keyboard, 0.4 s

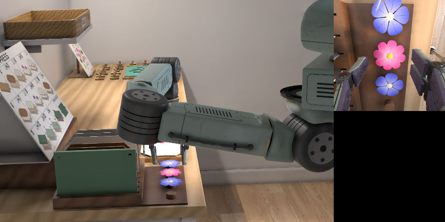R -11 529 1438, 1 100 1, 100 -1 2, 68. Base. Camera 587, -1 27 96, 100 3 0

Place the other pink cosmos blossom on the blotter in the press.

> d1 f4
